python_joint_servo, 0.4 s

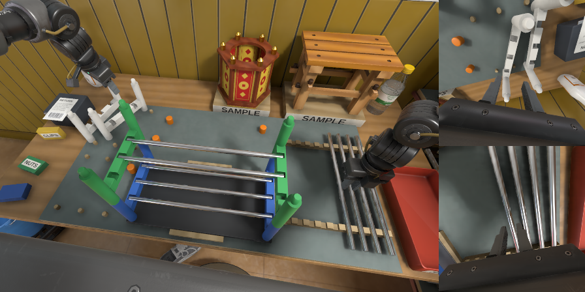R joints 92 46 -123 104 -59 -6 -34, 469 -355 96, 0 0 -100, 1 -100 0, 20. L joints 97 43 -115 60 -60 8 84, 674 491 216, 28 3 -96, 43 89 15, 43. Torso joints 849. Base. Head 9 54. Camera 123 10 714, 57 9 -81, 15 -99 0
right.servo_j([1.601, 0.801, -2.151, 1.823, -1.024, -0.112, -0.597])
right.gripper.move(0.020)
left.servo_j([1.699, 0.756, -2.004, 1.050, -1.053, 0.133, 1.461])
left.gripper.move(0.043)
torso.move(0.849)
base.move(0.000, 0.000, 0.000)
head.move(0.150, 0.950)

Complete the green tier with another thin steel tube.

right.servo_j([1.588, 0.797, -2.152, 1.815, -1.013, -0.122, -0.605])
